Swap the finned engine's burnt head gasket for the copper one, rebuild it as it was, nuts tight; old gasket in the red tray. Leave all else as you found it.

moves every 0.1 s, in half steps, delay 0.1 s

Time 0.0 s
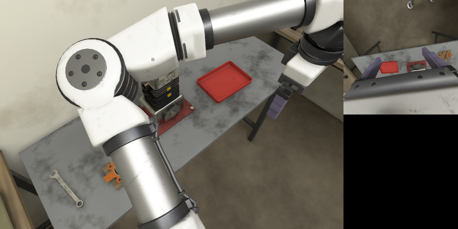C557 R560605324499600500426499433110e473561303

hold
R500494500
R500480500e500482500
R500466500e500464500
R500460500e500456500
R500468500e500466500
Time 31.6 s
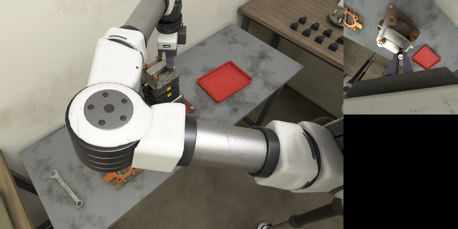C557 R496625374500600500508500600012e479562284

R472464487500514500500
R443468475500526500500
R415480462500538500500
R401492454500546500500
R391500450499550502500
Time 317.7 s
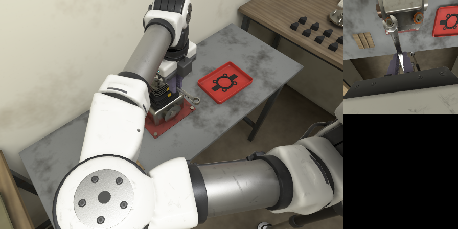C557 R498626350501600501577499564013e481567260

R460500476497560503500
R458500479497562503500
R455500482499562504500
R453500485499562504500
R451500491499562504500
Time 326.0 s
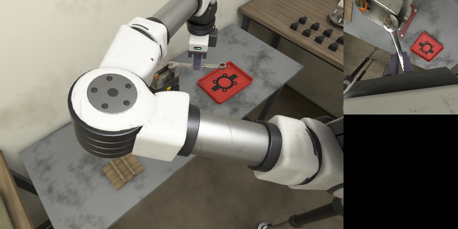C557 R515625370500600501524499597013e480560286

R487500459499560502500
R481500459499560502500
R479500462497560500500
R475500464496560502500
R471500466496560502500
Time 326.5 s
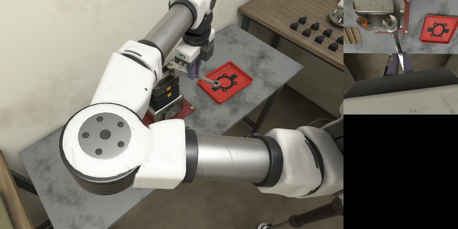C557 R512625362500600501563499577013e479563277

R467500468497560503500
R463500470497560503500
R460500473497562503500
R458500476497562503500
R454500481497562503500
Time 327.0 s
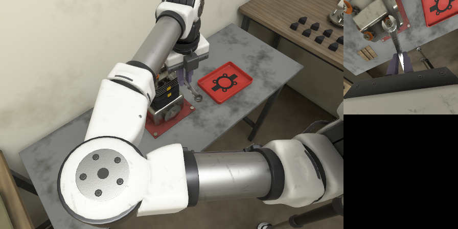C557 R504625356501600501594498533013e479569268

R451500484497562503500
R449500490496560505500
R447500493498560506500
R444500499498560506500
R446500503499558504500
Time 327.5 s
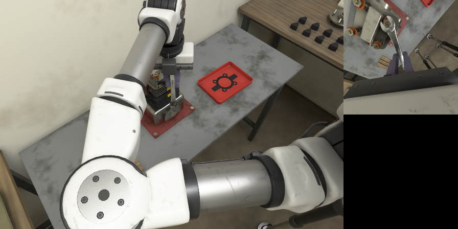C557 R495625354502600500599498484014e479572265

R459500503501540506500e499510502
Re499510502
hold
R479500501
hold
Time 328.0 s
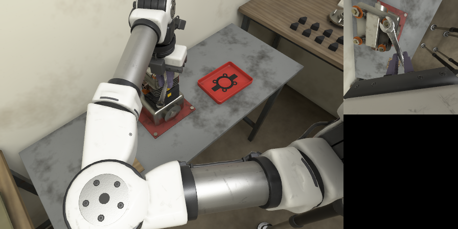C557 R493625354503600500595497469015e479575265

R482500501501500506500
R486500499501494506500
R491500498501486506500
R500500497499478504500
R505500497499478504500
R508500496499482502500
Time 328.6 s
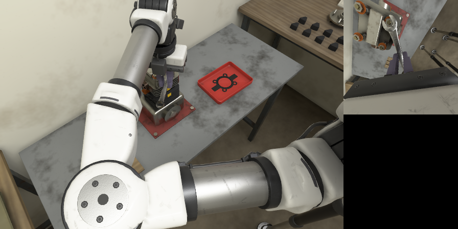C557 R493625354501600500598499479013e479574265

R506500492499486502500
R504500488
R503500484
R501500483
R499490486
